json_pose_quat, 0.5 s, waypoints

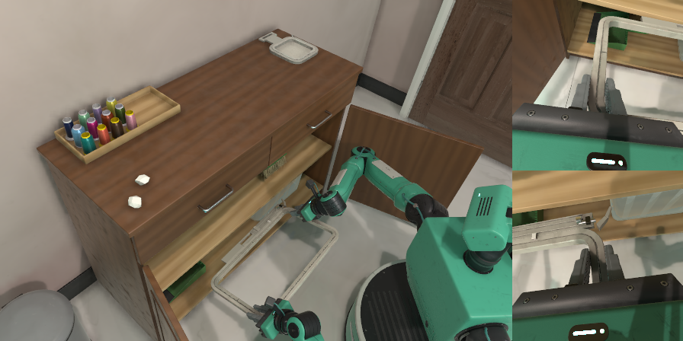R 476 -413 424, 48 -45 -75, -67 -74 1, 23. L 664 6 450, 58 -51 -63, -67 -74 -1, 23. Camera 765 570 1652, -9 -70 -71, -100 6 6
{"right": {"position": [0.476, -0.413, 0.424], "rotation": [0.132, 0.873, -0.335, 0.328], "gripper": 0.023}, "left": {"position": [0.664, 0.006, 0.450], "rotation": [0.149, 0.842, -0.326, 0.402], "gripper": 0.023}}

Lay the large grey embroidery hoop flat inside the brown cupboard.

{"right": {"position": [0.615, -0.514, 0.415], "rotation": [0.178, 0.827, -0.342, 0.409], "gripper": 0.000}, "left": {"position": [0.825, -0.109, 0.414], "rotation": [0.191, 0.790, -0.333, 0.478], "gripper": 0.000}}
